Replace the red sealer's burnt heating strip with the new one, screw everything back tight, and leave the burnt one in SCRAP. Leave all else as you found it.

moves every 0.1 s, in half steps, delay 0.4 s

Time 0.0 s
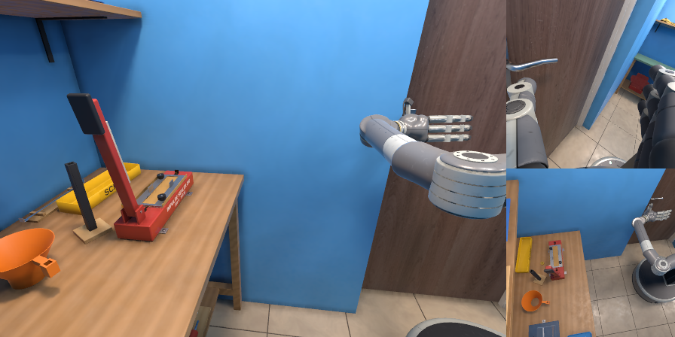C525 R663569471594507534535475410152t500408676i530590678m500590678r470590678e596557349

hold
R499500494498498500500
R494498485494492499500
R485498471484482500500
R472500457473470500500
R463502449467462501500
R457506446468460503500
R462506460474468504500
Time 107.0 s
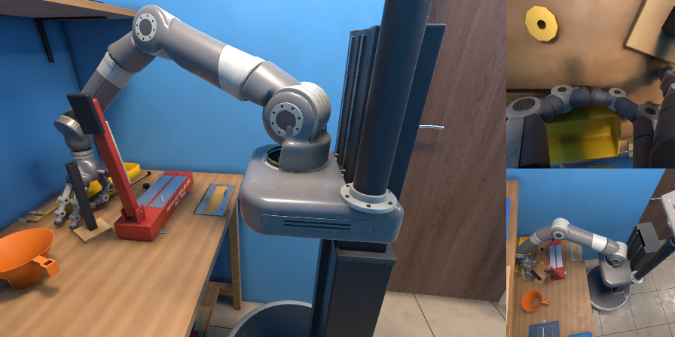C525 R368623436498600495464495407000t500488657i530600674m500507659r470606671e447495427

Ri500498500r500498501
Rr500496502
hold
R500492500504500499500
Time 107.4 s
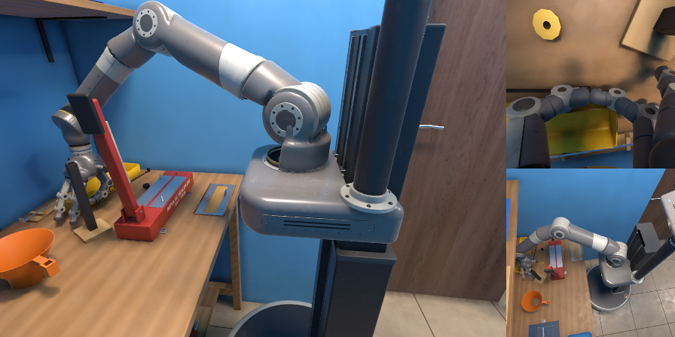C525 R368620436498600495464495407000t500488657i530596676m500507659r470602674e448493426

R500484500508500498500
R500476500511498496500
R501472504515496495500
R498468502515496495500
R500470502515496493500
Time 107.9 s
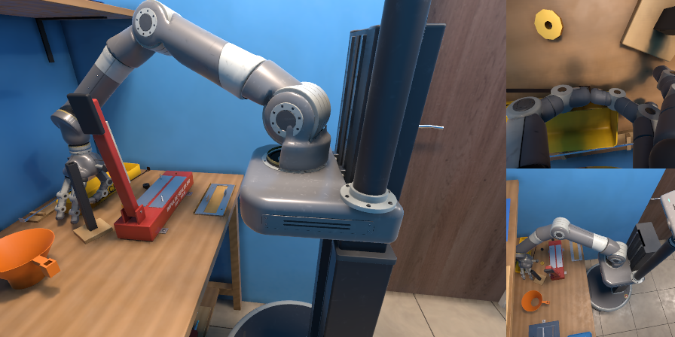C525 R368619436499600497464497407000t500488657i530595676m500507659r470598675e448492425

R500470502515496493500
R498470502515496495500
R498474502513496495500
R500480502511498496500
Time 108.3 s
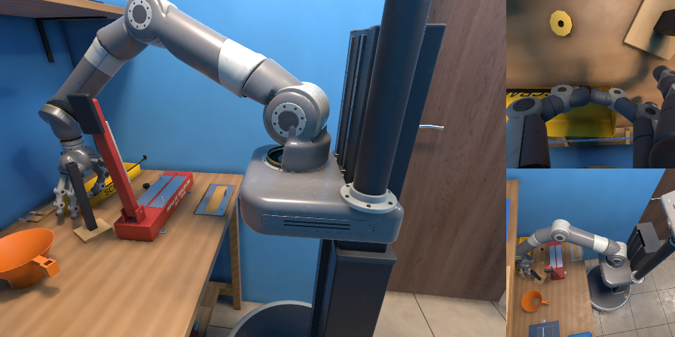C525 R368613436502600507466508406000t500488657i530595676m500507659r470598675e447488419

R500488500
R500496500
R500500502502500500500
hold
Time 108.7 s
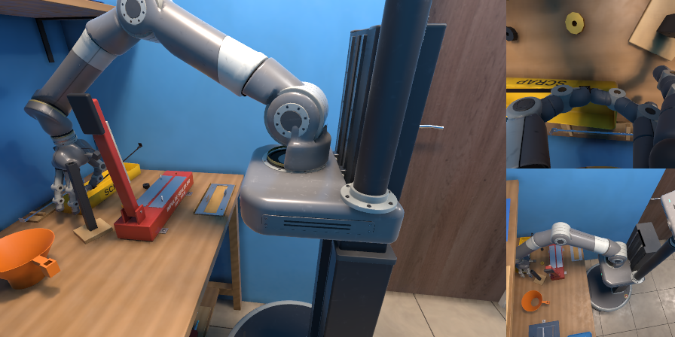C525 R368607437506598518470519407000t500488657i530595676m500507659r470598675e446486413

hold
R498500500496498501500
R491502504490498502500
R474504511483498506500
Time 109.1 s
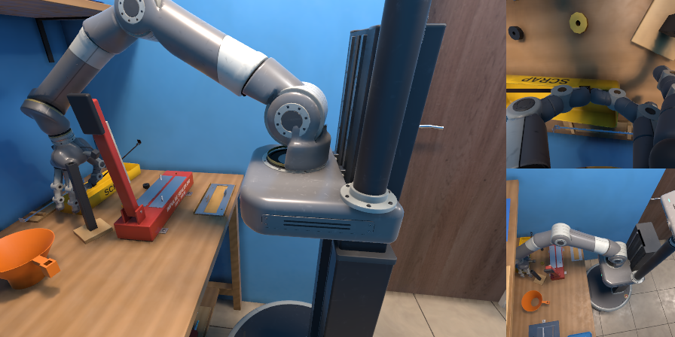C525 R368606438506598520470521407000t500488657i530595676m500507659r470598675e446485411

R454510515473498507500
R441516520469496508500
R435522521467496511500
R451528518471496510500
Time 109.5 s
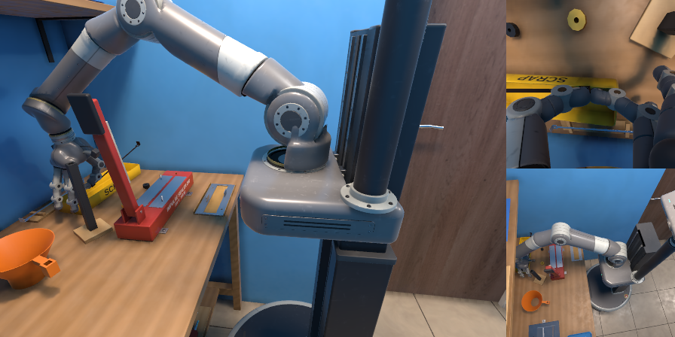C525 R366606438505599515470516406000t500488657i530595676m500507659r470598675e446486413

R470534512477498509500
R485534505487500507500r500498500
R494530501t500507496m500488493r500499500
R500526498t500503499m500495498
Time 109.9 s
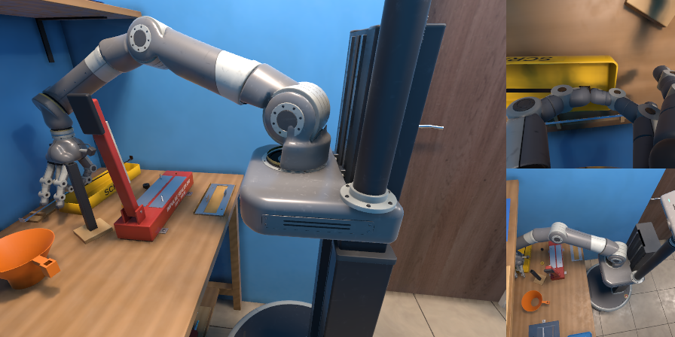C525 R354609441500600495472495404000t500488657i530595676m500507659r470598675e443500424

R500522500t500499500m500501500r500502500
R500514500t500498500m500502500
R500504500t500497499m500503499
Rt500496499m500503499
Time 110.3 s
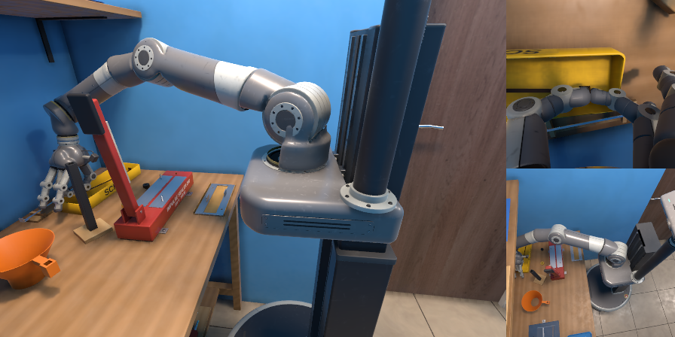C525 R350617442496599484474484405000t500488657i530595676m500507659r470596676e442512429

Rt500491500i500513493m500509500r500512493
Rt500493501i500517491r500518488
Rt500496501i500521487r500518488
Ri500517489r500515488
